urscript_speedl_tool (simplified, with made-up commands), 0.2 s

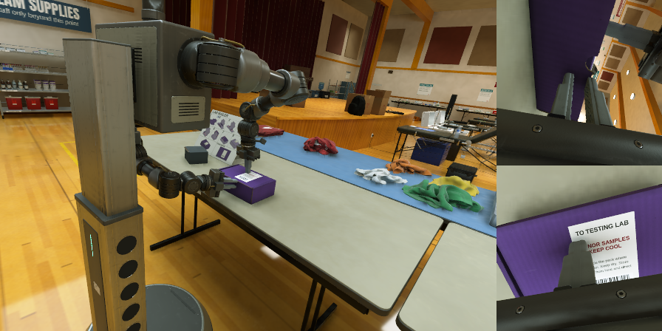R 45 428 1139, 10 99 11, 73 0 -69, 0. L -17 452 1022, 81 18 56, 15 -98 10, 16. Base. Camera 1319, 4 33 94, 99 -11 0

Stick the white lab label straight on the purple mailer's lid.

right: speedl(in_tool([-0.129, 0.048, -0.016, 0.00, 0.00, 0.00]), a=5)
right: rq_move(254)
left: speedl(in_tool([0.000, 0.000, 0.000, 0.00, 0.00, 0.00]), a=5)
left: rq_move(218)
set_base([0.000, 0.000, 0.00])
